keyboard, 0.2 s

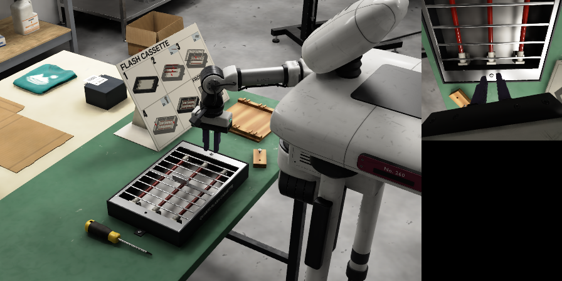R 5 945 1425, -1 100 0, -94 -1 35, 20. Base. Camera 1020, 0 54 84, 100 0 0

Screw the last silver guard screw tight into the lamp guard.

> q22
